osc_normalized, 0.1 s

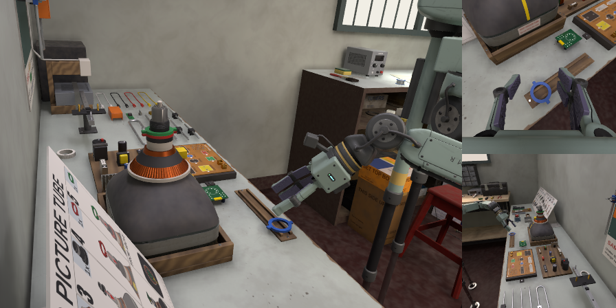R 625 -216 841, 39 -59 -71, -84 -54 0, 69. Base. Camera 1204 147 1209, -69 -62 -38, -69 72 8

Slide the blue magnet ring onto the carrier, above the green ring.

[-0.015, 0.006, -0.031, 0.000, 0.000, 0.000, -0.15, 0.000, 0.000, 0.000]
